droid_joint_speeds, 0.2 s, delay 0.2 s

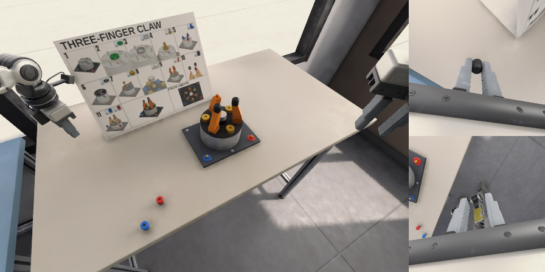R joints 98 77 -84 124 -80 100 70, 339 -307 242, 0 0 -100, -37 -93 0, 28. L joints 78 61 -95 79 87 -74 -14, 478 404 58, 0 0 -100, -55 -84 0, 17. Torso joints 477. Base. Head 0 52. Camera 115 0 493, 62 0 -78, 0 -100 0

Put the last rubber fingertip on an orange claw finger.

[0.01, 0.00, 0.01, 0.00, 0.01, 0.01, 0.00, 0.74, 0.40, 0.03, -0.12, 0.50, 0.11, -0.25, 0.32, 0.93, -0.003, 0.000, 0.000, 0.00, 0.00, 0.00]
